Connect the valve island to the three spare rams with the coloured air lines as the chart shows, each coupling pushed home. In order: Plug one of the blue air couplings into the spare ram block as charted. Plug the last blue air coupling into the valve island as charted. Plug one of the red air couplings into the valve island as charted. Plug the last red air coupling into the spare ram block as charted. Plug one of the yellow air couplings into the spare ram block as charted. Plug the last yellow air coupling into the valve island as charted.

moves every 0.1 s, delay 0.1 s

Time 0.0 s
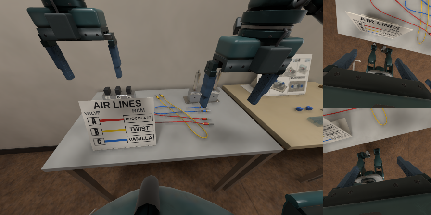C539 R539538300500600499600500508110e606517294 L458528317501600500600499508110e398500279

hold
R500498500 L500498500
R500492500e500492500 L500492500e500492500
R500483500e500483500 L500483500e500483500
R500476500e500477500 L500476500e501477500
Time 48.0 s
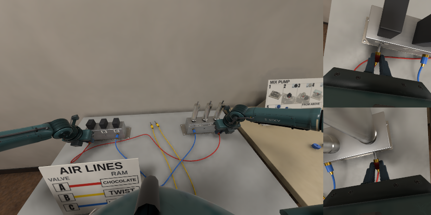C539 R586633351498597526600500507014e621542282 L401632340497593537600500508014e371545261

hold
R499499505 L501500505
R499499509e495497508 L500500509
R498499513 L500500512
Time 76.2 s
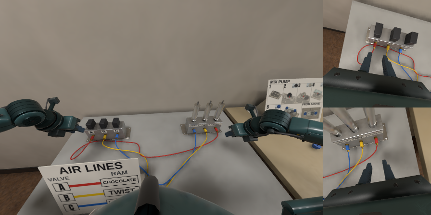C539 R585610331496590544600500508031e633542250 L404599332497590544600500507030e366537245

hold
hold
hold
hold
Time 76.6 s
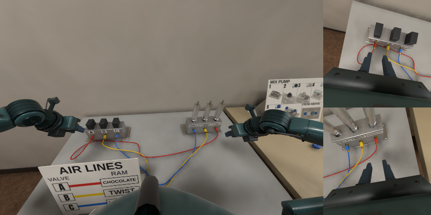C539 R585610331496590544600500507031e633542250 L404599332497590544600500507030e366537245

hold
hold
hold
hold
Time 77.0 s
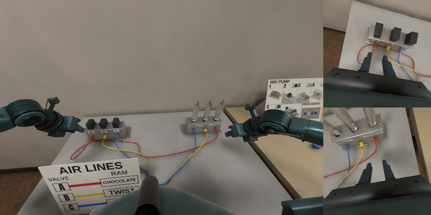C539 R585610331496590544600500507031e633542250 L404599332497590544600500507030e366537245

done
